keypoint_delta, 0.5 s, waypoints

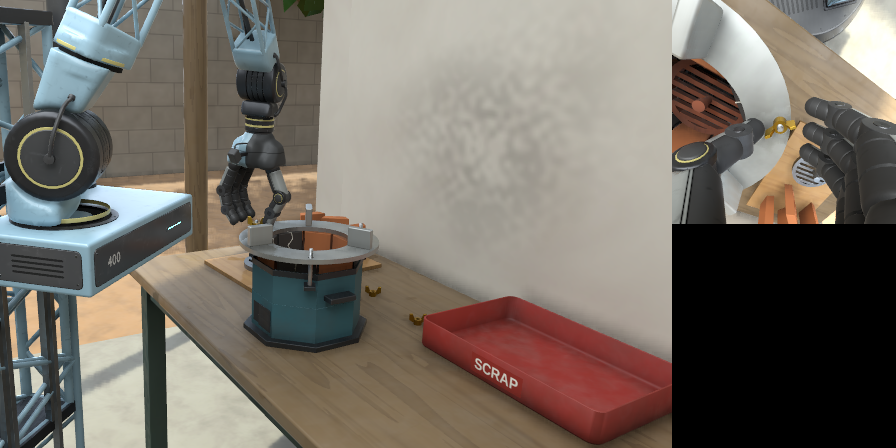R -155 353 1369, -4 100 1, -89 -4 46, 43, tips 0 -34 176, 30 31 178, 0 32 178, -30 31 178. Base. Camera 576, 1 26 97, 100 -5 0

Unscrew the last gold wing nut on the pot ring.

R483497534495500503503501499t500501499i500500500m500501500r500500500 B500500500
